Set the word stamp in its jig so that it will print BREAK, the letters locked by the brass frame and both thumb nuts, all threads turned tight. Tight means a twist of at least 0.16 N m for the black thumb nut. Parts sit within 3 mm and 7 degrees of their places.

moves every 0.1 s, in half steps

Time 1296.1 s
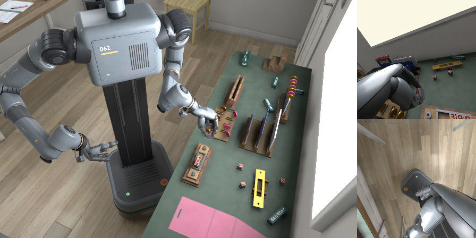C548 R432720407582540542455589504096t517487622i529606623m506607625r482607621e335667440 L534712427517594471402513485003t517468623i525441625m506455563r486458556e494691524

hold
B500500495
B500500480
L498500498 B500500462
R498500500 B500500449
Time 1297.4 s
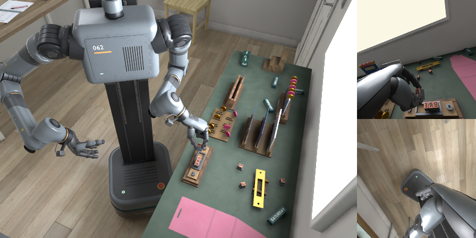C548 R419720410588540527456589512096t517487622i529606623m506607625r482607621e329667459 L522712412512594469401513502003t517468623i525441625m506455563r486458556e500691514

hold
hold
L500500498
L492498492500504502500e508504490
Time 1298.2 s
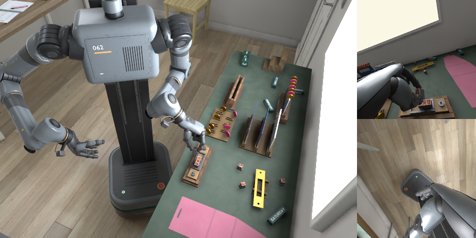C548 R419720410588540527456589512096t517487622i529606623m506607625r482607621e329667459 L518712408509594468401512508003t517468623i525441625m506455563r486458556e503693511

L495502497
hold
hold
B500500502
B500500512
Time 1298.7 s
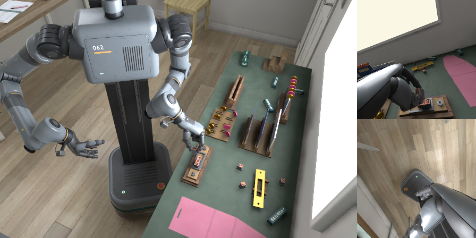C548 R419720410588540527456589512096t517487622i529606623m506607625r482607621e329667459 L518712407509594468401512508003t517468623i525441625m506455563r486458556e503693510

B500500529
R502500500 L502500502 B500500546
B500500553
B500500547
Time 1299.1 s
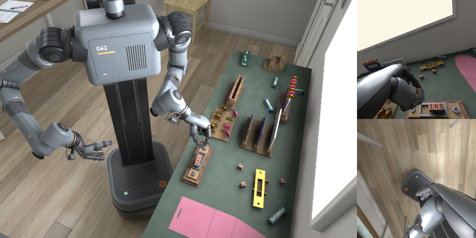C548 R428720408584540537455589506096t517487622i529606623m506607625r482607621e332667446 L527712417513594469401512496003t517468623i525441625m506455563r486458556e499693518

B500500531
B500500512
R496500501 L498498498
hold
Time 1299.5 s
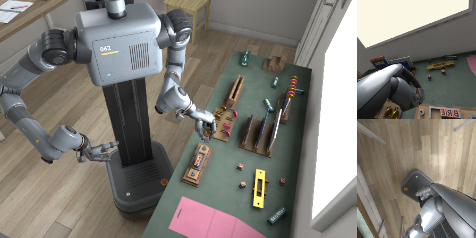C548 R433720407581540542455589504096t517487622i529606623m506607625r482607621e335667440 L531712422515594470401512490003t517468623i525441625m506455563r486458556e497693521

hold
hold
hold
hold
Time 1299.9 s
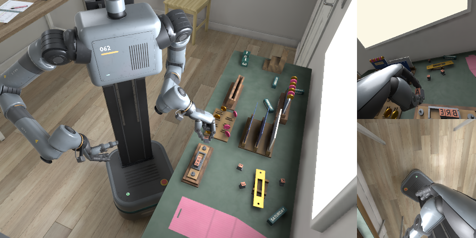C548 R432720407582540542455589504096t517487622i529606623m506607625r482607621e335667440 L530712422515594470401512490003t517468623i525441625m506455563r486458556e497693521

L506498509500496500500
L513496520502494500500
L514498525502494500500
L514502524500492498500
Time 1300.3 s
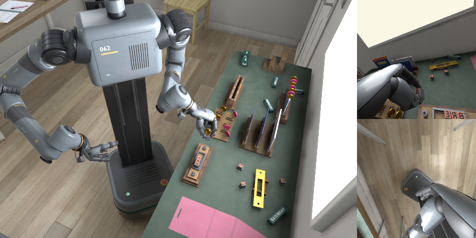C548 R432720407582540542455589504096t517487622i529606623m506607625r482607621e335667440 L532711425516594471402512487003t517468623i525441625m506455563r486458556e496692523

L509502514
hold
hold
hold
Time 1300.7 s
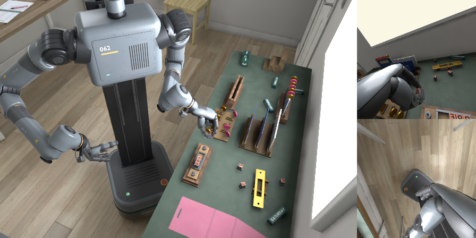C548 R432720407582540542455589504096t517487622i529606623m506607625r482607621e335667440 L534712427517594471402513485003t517468623i525441625m506455563r486458556e496691524

B500500495
B500500481
B500500462
R498500500 L498500498 B500500449
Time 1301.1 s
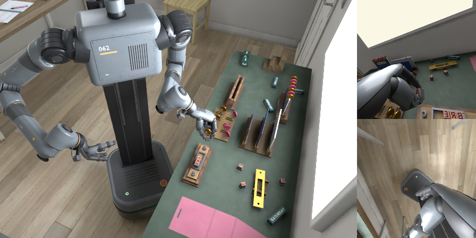C548 R428720408584540538455589506096t517487622i529606623m506607625r482607621e333667446 L531712422515594470401513490003t517468623i525441625m506455563r486458556e498691521

B500500448
R498500500 B500500459
B500500477
hold
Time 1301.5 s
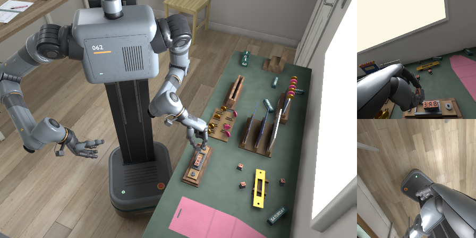C548 R418720410588540527456589512096t517487622i529606623m506607625r482607621e328667460 L521712411512594469401513503003t517468623i525441625m506455563r486458556e502691513

R504500499 L504500501
L502500502
hold
hold
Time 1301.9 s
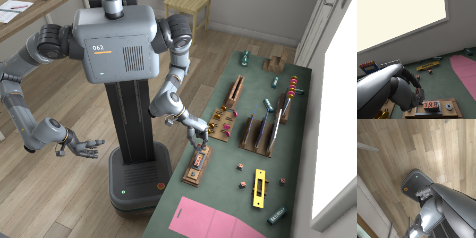C548 R419720410588540527456589512096t517487622i529606623m506607625r482607621e329667459 L522712412512594469401513502003t517468623i525441625m506455563r486458556e502691514

hold
hold
L492498492500504502500
L484496483502506502500
